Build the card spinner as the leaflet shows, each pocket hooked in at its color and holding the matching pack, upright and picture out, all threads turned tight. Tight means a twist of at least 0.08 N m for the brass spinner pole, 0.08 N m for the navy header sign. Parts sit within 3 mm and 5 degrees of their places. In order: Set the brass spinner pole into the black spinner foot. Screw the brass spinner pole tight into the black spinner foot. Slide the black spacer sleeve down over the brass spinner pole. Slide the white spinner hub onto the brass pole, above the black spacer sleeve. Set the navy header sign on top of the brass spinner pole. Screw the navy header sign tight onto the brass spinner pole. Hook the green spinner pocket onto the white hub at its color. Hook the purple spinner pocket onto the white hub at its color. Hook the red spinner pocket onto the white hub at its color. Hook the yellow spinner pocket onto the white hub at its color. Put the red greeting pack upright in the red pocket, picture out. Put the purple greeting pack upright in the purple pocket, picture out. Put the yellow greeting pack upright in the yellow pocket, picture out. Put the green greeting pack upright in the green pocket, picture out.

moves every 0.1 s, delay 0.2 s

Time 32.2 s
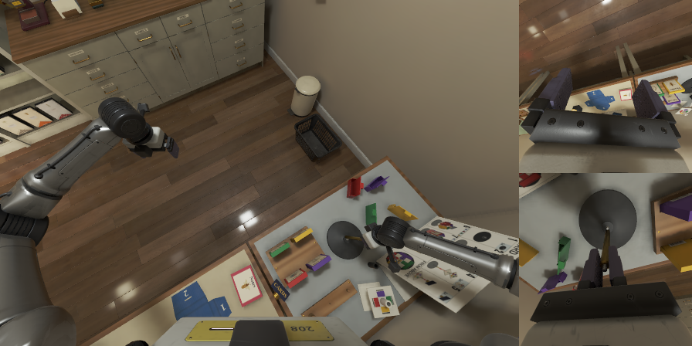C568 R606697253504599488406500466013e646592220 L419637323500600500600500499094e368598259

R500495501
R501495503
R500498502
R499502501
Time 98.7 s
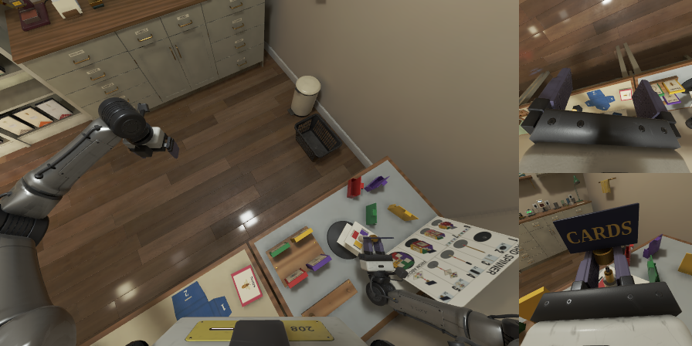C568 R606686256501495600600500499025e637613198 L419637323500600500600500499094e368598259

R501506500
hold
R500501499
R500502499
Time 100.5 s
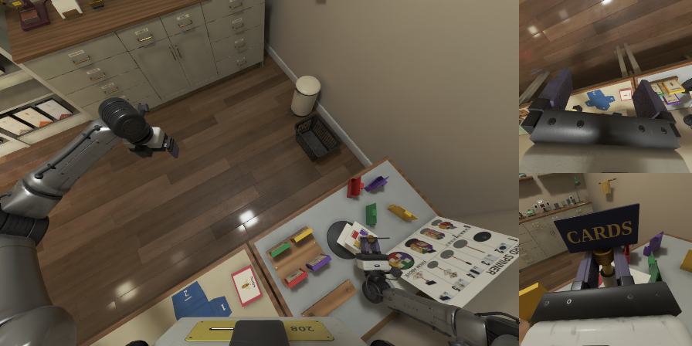C569 R606691257500493600600500500026e634618199 L418637322500600500600500500094e367597257

hold
hold
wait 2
R500499496
R500499491
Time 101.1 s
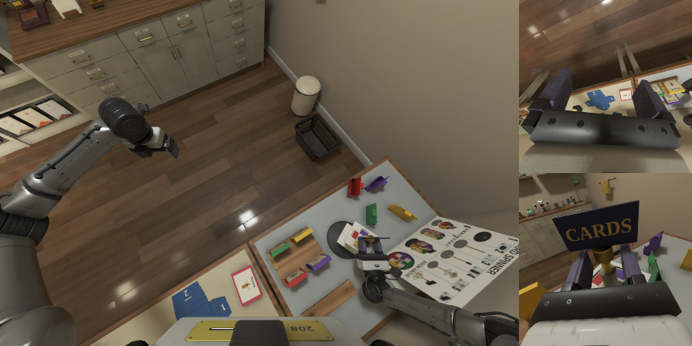C568 R606692256501494600600500499044e633619198 L419637323500600500600500499094e368598259

R500498483
R500496477
R500488475
R500478477
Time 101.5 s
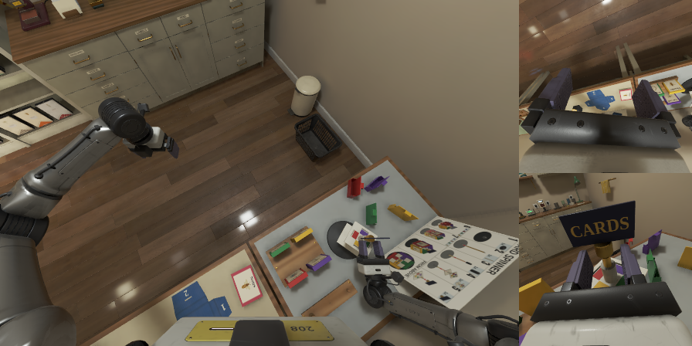C568 R606691251501494600600500499044e634618196 L419637323500600500600500499094e368598259

R501463484
R501452490
R500448496
R500451499
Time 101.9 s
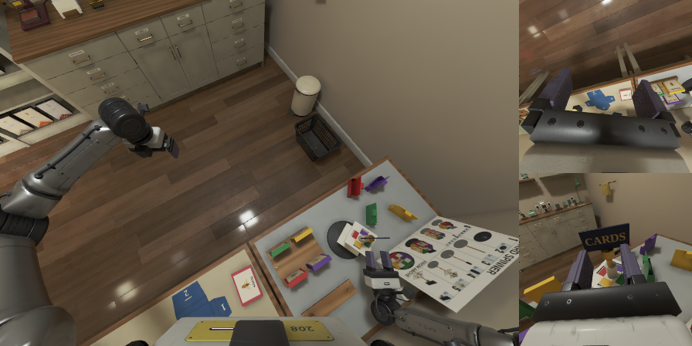C568 R606680243501494600600500499044e638610194 L419637323500600500600500499094e368598259

R500463500
R500476500
R499489500
R499496501
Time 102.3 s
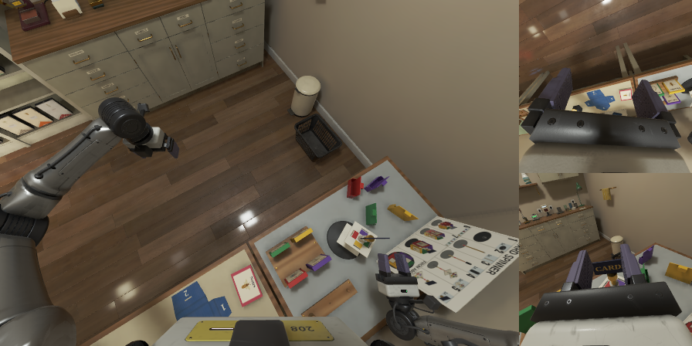C568 R606662242501494600600500499044e645595197 L419637323500600500600500499094e368598259

hold
hold
B499501500
B495509500
B488521500
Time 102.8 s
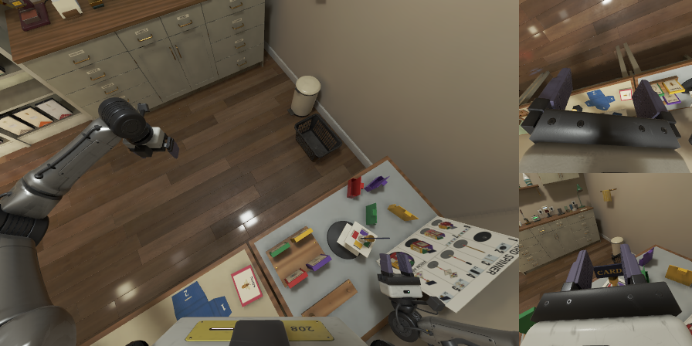C568 R606660242501494600600500499044e646593197 L419637323500600500600500499094e368598259

B480534500
B476540500
B478537500
R501500500 B485526500
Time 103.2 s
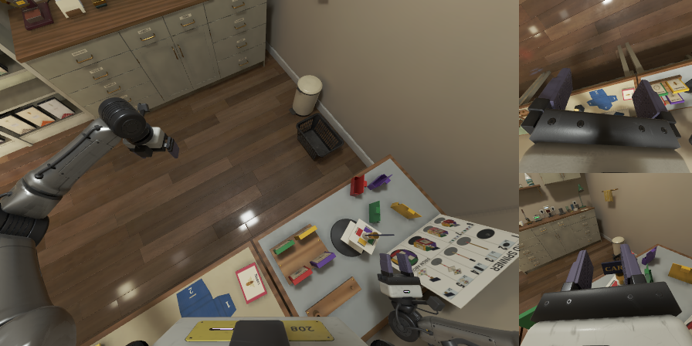C569 R603663241499494600600500501044e645596197 L415640318500600500600500501094e365601254

B494512500
hold
hold
hold
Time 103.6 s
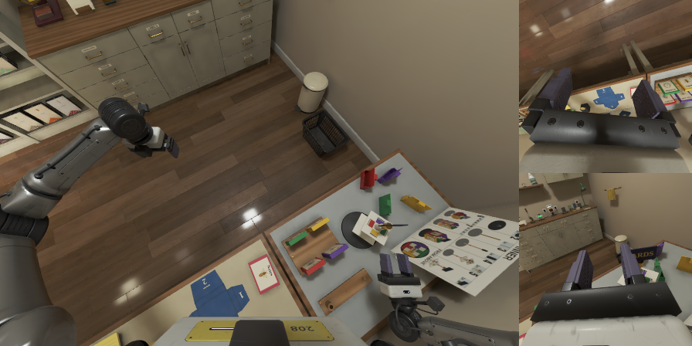C570 R607662241500494600600500500044e649594197 L419638320500600500600500500094e370599256

hold
hold
hold
R501501502497501500460
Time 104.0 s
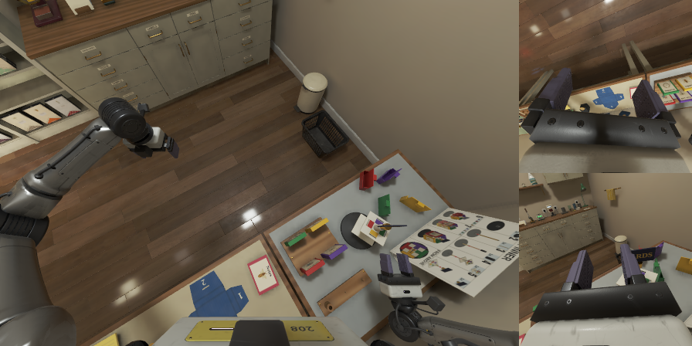C569 R608661241500494600600500500044e649594197 L420638320500600500600500500094e370599256

R503502506493503500460
R507503512487506501460
R510505516481509501500
R513506520475511502500
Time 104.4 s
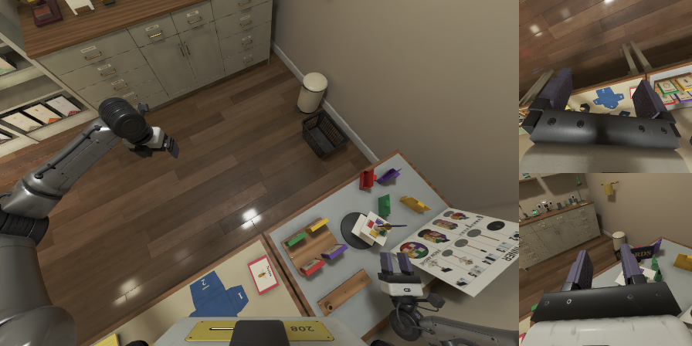C569 R609662243503500600600500497044e649592198 L420638320500600500600500500094e370599256

R514507522471512504463
R514507523470513506500
R513508521470514506500
R513508520471514508500
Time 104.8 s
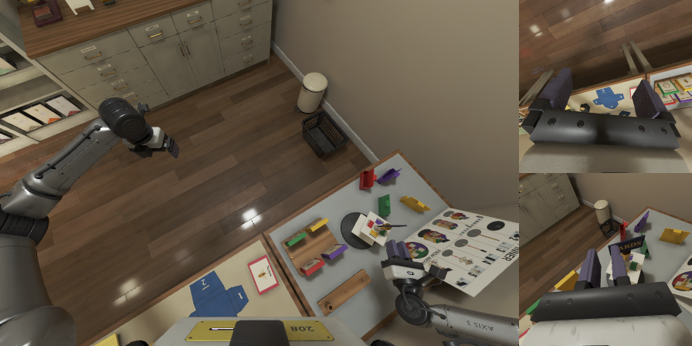C569 R614665251518536592598500481015e652582203 L420638320500600500600500500094e370599256

R513507520471513509500
R512505519473512510500
R511505517474512511500
R510505515476512512500
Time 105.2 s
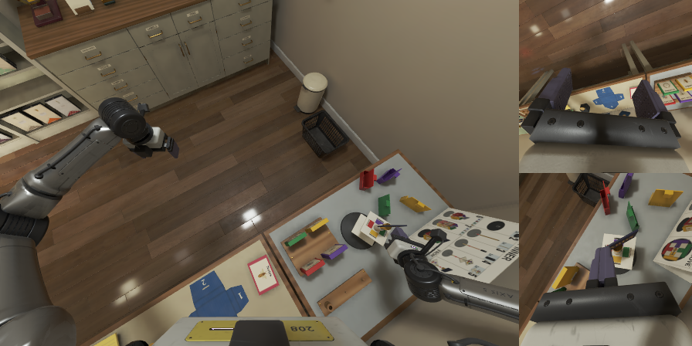C569 R619668260526571565593499463000e653571209 L420638320500600500600500500094e370599256

R509504515478512512500
R508504515479512512500
R507506515479511513500
R507507515479511514500
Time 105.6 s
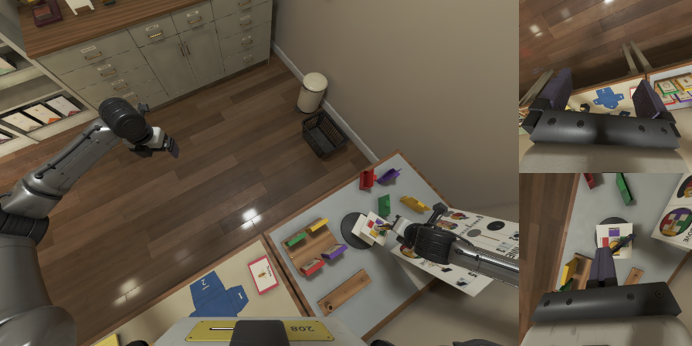C569 R623669267521592534586500448000e653567211 L420638320500600500600500500094e370599256

R506512513482510514500
R504517510486508512500
R501521505491504507500
R500521503495502504500
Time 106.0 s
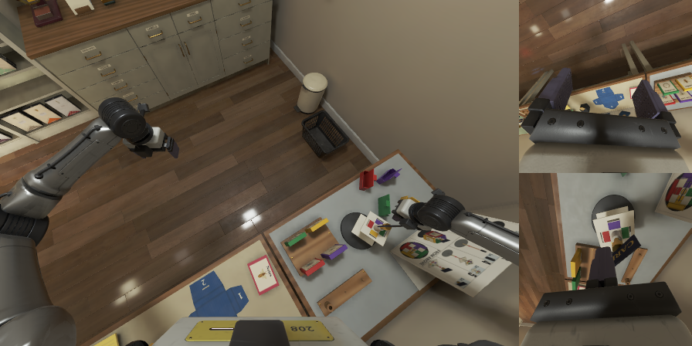C569 R626673273505600506577500436000e653576212 L420638320500600500600500500094e370599256

R500517500
R501511500
R500505499
R500502500
